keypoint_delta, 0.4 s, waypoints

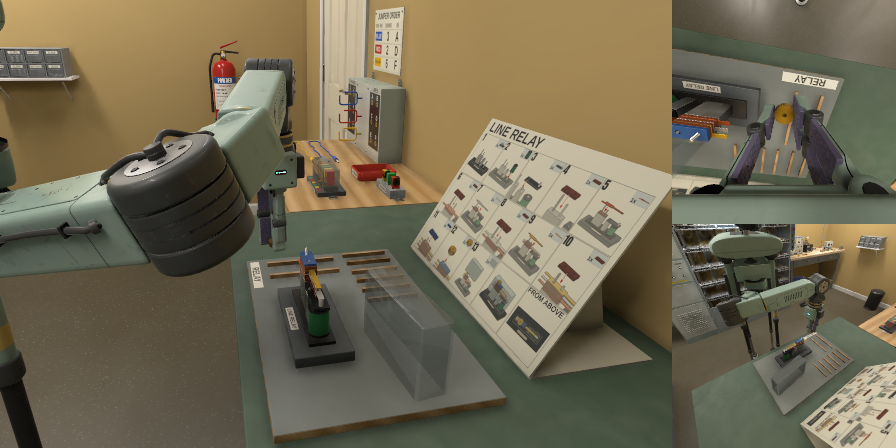R -95 315 742, 0 100 0, -38 0 92, 23. Base. Camera 1266, 1 37 93, 100 -1 0

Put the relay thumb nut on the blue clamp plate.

R542444434510500515493501485 B500500500
